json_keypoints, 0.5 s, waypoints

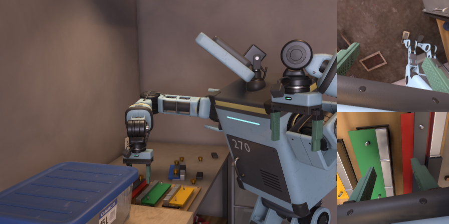R 451 -258 93, 0 0 -100, 76 -65 0, 62. L 311 368 365, 0 1 -100, 0 -100 -1, 110. Base. Camera 973 923 589, -48 -86 -17, -87 50 -3
{"right": {"points": [450.8, -258.3, 213.4, 420.0, -231.4, 93.4, 481.7, -284.8, 93.4]}, "left": {"points": [310.9, 367.2, 485.0, 310.5, 302.9, 364.6, 310.5, 432.9, 365.4]}, "base": [0.0, 0.0, 0.000]}

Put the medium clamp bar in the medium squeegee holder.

{"right": {"points": [491.7, -306.0, 212.5, 468.4, -285.5, 92.5, 515.3, -326.0, 92.5]}, "left": {"points": [310.8, 367.6, 485.0, 310.9, 302.4, 365.1, 310.9, 432.4, 364.9]}, "base": [0.1, -0.1, 0.000]}
